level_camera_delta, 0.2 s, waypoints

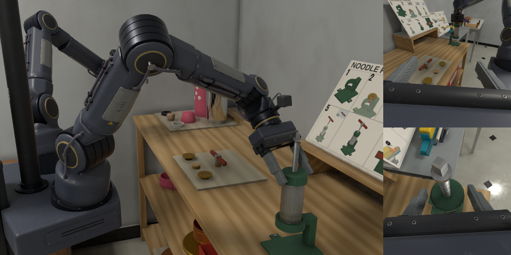R 229 347 763, 39 72 -58, -83 0 -56, 75. L -227 261 1417, 66 13 -74, -75 5 -66, 110. Base. Camera 546, 0 30 96, 100 0 0

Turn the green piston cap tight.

R499491500503471503500 L500500500500500500500 B500500500
